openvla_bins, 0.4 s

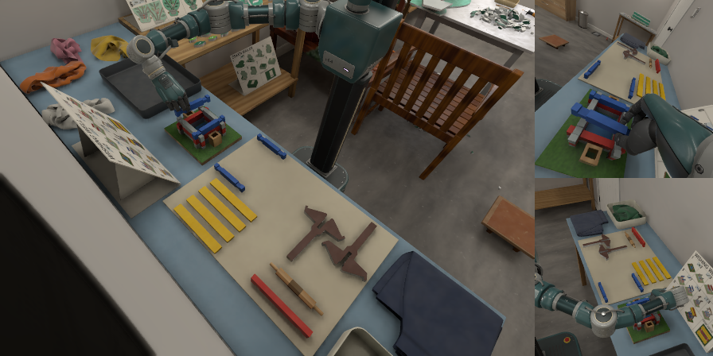R -296 -256 1004, 12 46 88, 65 63 -42, 6, tips 15 31 124, 16 59 125, 6 44 72, -10 41 63, -22 40 57. Base. Camera 835, 6 -57 -82

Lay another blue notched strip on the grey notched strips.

121 131 139 129 122 120 7 128 128 128 128 128 128 128 128 128 128 128 128 128 128 128 128 128 128
